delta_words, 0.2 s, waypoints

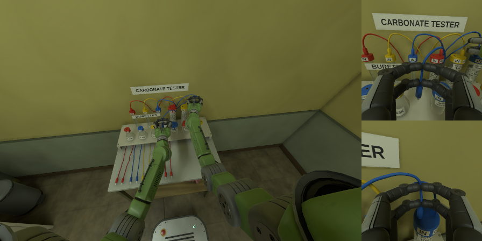R 107 537 728, 14 1 99, 98 -12 -14, 0, tips 18 -9 131, 18 6 132, -18 6 131, -18 -9 131. L -118 579 546, -10 7 99, 100 0 10, 0, tips 18 9 132, 18 -6 132, -18 -10 132, -18 6 132. Base. Camera 826, 0 73 69, 100 0 0

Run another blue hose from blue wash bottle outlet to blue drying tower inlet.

R left 1 up 2 near 1 tipaway 0t500517487i500474479m500475480r500525480 L left 1 near 1 tipaway 0t500493495i500511493m500511494r500489493 B500500500
